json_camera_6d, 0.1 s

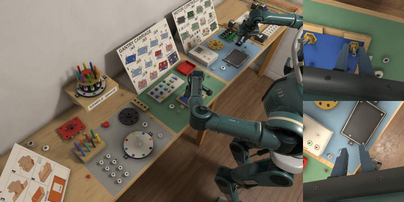R 548 -368 1431, -1 37 93, 100 0 1, 23. L 229 6 1353, -1 62 78, -69 56 -45, 19. Base. Camera 1946, 0 -62 -78
{"right": {"position": [0.548, -0.368, 1.431], "rotation": [0.000, -0.930, 0.368, 1.000, 0.003, 0.006], "gripper": 0.023}, "left": {"position": [0.229, 0.006, 1.353], "rotation": [0.720, 0.547, -0.427, -0.694, 0.559, -0.454], "gripper": 0.019}, "base": [0.000, 0.000, 0.000]}

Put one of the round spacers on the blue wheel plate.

{"right": {"position": [0.587, -0.408, 1.436], "rotation": [-0.180, -0.942, 0.284, 0.981, -0.152, 0.119], "gripper": 0.023}, "left": {"position": [0.229, -0.009, 1.335], "rotation": [0.721, 0.548, -0.425, -0.693, 0.560, -0.454], "gripper": 0.019}, "base": [0.000, 0.000, 0.000]}
